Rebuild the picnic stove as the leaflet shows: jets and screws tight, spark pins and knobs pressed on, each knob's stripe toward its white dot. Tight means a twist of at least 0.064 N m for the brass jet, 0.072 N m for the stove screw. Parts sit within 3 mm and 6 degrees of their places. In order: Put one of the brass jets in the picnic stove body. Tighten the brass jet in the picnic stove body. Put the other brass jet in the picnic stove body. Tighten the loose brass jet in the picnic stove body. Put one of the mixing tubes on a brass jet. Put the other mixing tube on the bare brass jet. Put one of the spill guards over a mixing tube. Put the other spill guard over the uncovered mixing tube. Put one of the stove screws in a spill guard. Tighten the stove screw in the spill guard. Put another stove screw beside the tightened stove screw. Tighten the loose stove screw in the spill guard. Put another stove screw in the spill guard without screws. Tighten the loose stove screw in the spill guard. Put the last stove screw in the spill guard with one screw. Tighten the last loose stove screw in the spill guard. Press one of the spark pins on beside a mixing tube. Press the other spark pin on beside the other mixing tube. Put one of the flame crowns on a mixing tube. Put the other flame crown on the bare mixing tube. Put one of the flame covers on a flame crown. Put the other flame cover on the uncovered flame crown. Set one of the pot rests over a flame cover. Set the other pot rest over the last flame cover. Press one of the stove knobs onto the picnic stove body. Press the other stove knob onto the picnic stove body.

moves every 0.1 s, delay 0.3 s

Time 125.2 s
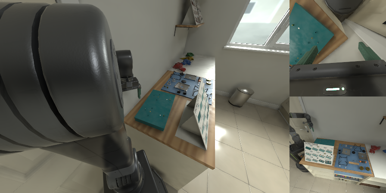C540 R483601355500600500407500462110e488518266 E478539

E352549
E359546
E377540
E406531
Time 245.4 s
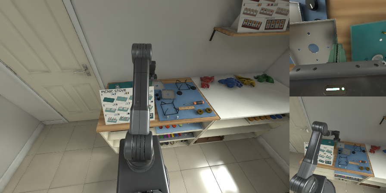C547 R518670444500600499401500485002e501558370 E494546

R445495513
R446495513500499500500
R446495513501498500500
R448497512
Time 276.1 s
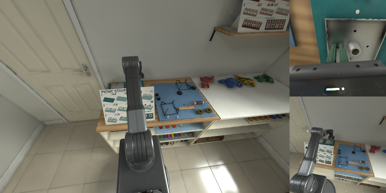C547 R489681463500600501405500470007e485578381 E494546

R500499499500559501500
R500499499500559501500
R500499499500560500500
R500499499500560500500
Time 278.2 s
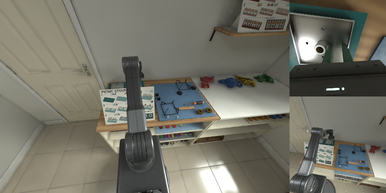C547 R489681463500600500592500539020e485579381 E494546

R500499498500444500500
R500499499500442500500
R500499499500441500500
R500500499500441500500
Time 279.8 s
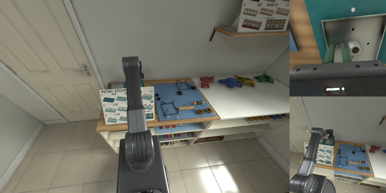C547 R489681463500600500402500481017e485579381 E494546

R500500499500441500500
R501499499500441500500
R500499499500442500500
R500499499500442500500
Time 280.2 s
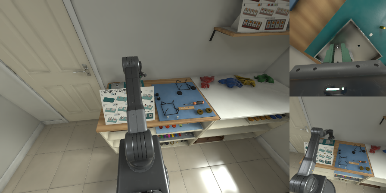C547 R489681463500600500461500408017e485579381 E494546

R500499499500441500500
R500499499501441500500
R500499499501442500500
R500499499500446500483
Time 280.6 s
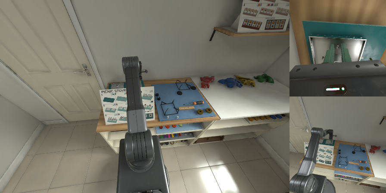C547 R489681463500600500544500410017e485579381 E494546

R500499499500465500500
hold
hold
hold
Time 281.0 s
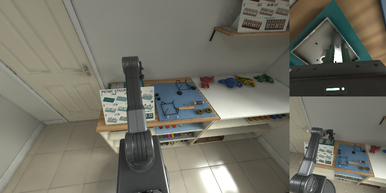C547 R489681463500600500595500470017e485579381 E494546

hold
R500499499500504500500
R500499499500524500500
R500499499500546500500
R500499499500556500500
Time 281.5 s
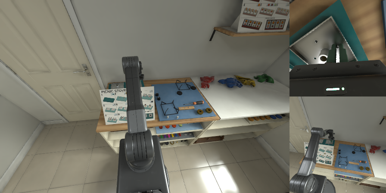C547 R489681463500600500597500474007e485578381 E494546

R500499499500558500500
R500499499500558500500
R500499499500558500500
R500499499500559500500
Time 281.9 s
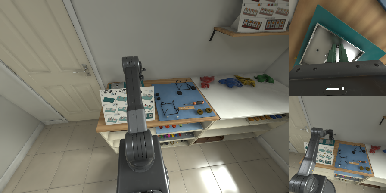C547 R489681463500600500568500427007e485579381 E494546

R501499499500559500500
R501499498500558501500
R501499498500558501500
R500499498500559500500
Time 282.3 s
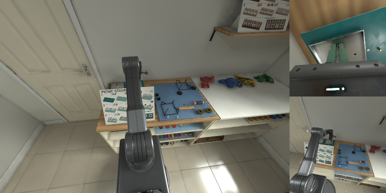C547 R489681463500600500489500401007e485579381 E494546

R500499498499559500500
R500499498499558500500
R500499498499558500500
R500499498500559500500
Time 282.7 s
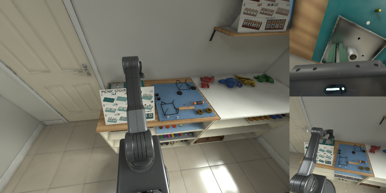C547 R489681463500600501417500444007e485578381 E494546

R500499498500559501500
R500499498500558501500
R500499498500558500500
R499499498500559500500
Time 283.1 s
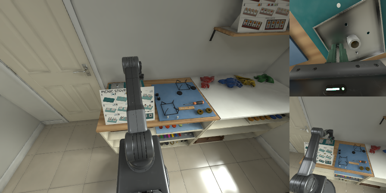C547 R489681463500600500404500527007e485579381 E494546

R499499498500559501500
R499499498500558501500
R499499498500558500500
R499499499500559500500
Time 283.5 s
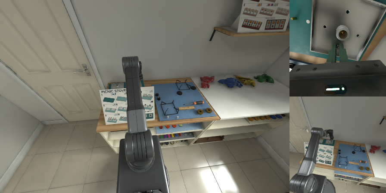C547 R489682463500600500458500591007e485579381 E494546

R499499499500559501500
R499499499500558501500
R499499499500554500500
R499499499500535500500
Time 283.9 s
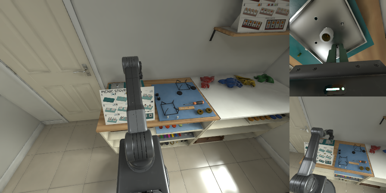C547 R489682463501600500542500591007e485579381 E494546

hold
hold
hold
R500499499500500500514
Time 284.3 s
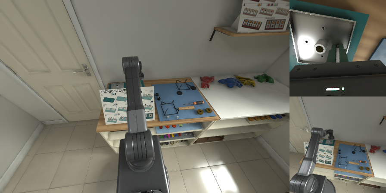C547 R489682463500600500590500543007e485579381 E494546

R500499499500500500510
hold
hold
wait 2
R500499499500487500500
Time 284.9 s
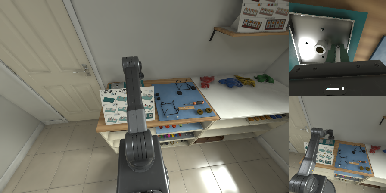C547 R489682463500600500592500539017e485579381 E494546

R500499499500464500500
R500499499500448500500
R500499499500442500500
R500499499500441500500
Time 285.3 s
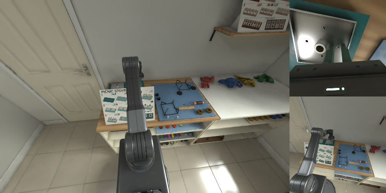C547 R489681463500600500586500552017e485579381 E494546

R500499499500441500500
R500499499500442500500
R500499499500442500500
R500499499500441500500
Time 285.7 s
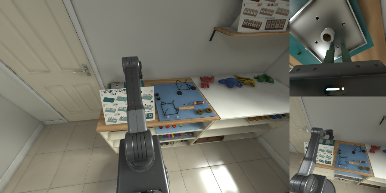C547 R489681463500600500528500596017e485579381 E494546

R500499499500441500500
R501500499500442500500
R501500499500442500500
R500499499500442500500
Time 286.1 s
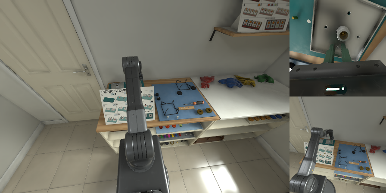C547 R489681463500600500436500577017e485579381 E494546

R500499499500441500500
R500499499500441500500
R500499499500442500500
R500499499500442500500
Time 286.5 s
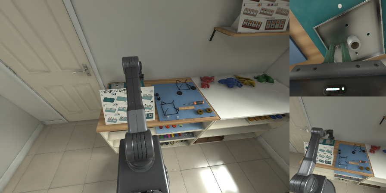C547 R489682463500600500400500502017e485579381 E494546

R500499499500441500500
R500499499500441500500
R500499499501442500500
R500499499501442500500
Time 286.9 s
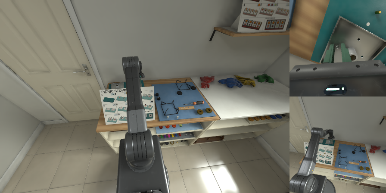C547 R489681463500600500426500433017e485579381 E494546

R500499499501441499500
R500499499500441499500
R500499499500442500500
R501499499500442500500
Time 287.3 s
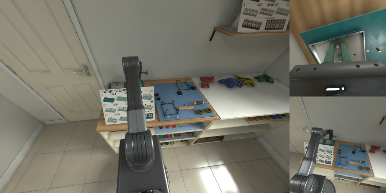C547 R489681463500600500514500401017e486579381 E494546

R501499499500441500500
R500499499500454500483
R500500499500478500500
hold
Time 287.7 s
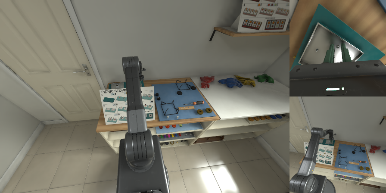C547 R489681463500600500584500446017e485579381 E494546

R500499499
R500499499501500500500
hold
R500499499500513500500
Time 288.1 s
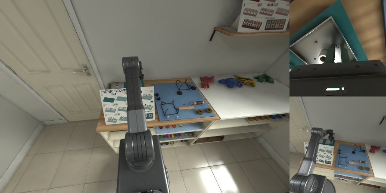C547 R489682463500600500597500474008e485579381 E494546

R500499499500536500500
R500499499500552500500
R500499499500557501500
R500499499500558501500
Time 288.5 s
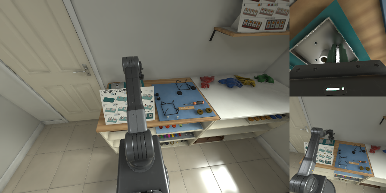C547 R489682463500600500595500467007e485579381 E494546

R500499499500559500500
R500499499500559500500
R500499499500558500500
R500499499500558500500
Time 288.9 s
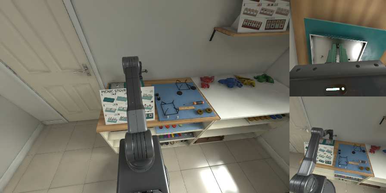C547 R489682463500600500532500405007e485579381 E494546

R500499498500559500500
R500499498500559501500
R500499498500558501500
R500499498499558501500
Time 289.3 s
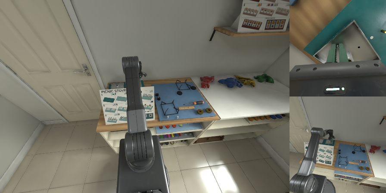C547 R489682463500600500449500414007e485579381 E494546

R500499498499559500500
R500499498499559500500
R500499498500558500500
R500499498500558501500
